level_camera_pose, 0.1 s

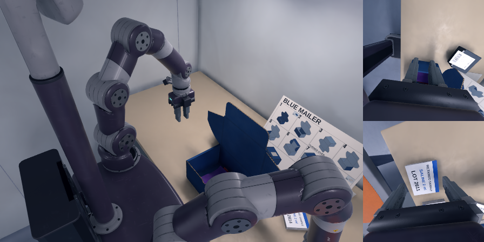R 328 897 294, -1 100 0, -45 -1 89, 94. L -16 705 840, -1 100 -1, 85 1 52, 28. Base. Camera 951, -2 66 75, 100 3 0
R582724323499600500455499589094 L496676460499600499585501552028 B500500500

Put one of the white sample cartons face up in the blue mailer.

R581727324499600500456500590094 L495676462499600499585501552028
